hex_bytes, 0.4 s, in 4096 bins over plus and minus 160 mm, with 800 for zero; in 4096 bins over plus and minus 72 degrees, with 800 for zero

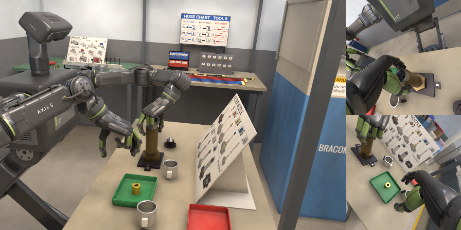R -137 396 728, 0 100 0, 96 0 29, 69, tips 15 5 124, 24 88 125, 7 89 125, -10 40 66, -21 39 60. L -58 436 988, 0 100 -1, 89 1 45, 53, tips 15 -12 124, 24 -81 126, 7 -81 125, -10 -40 66, -21 -39 60. Base. Camera 572, 2 35 94, 100 -6 0

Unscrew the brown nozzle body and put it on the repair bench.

80D7FC7FA80080080049480080080080080080080080080080080080080080080080E8017F87FE7FB819717800800800800800800800800800800800800800800800800800800
